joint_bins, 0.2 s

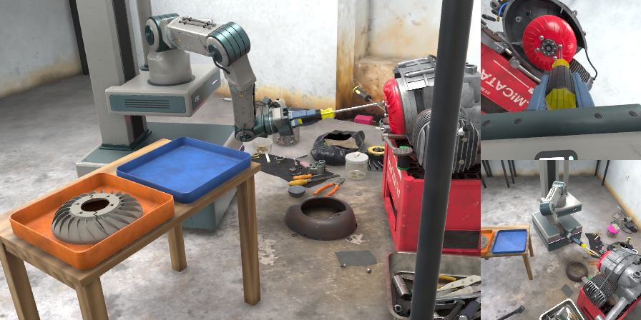R joints 43 83 21 123 -49 -102 -84, 554 -60 392, 98 12 18, -6 -64 77, 31. Torso joints 98. Base. Camera 746 -1589 952, -25 87 -42, 97 25 -6

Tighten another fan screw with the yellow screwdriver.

127 129 128 128 128 128 128 49 128 128 128 128
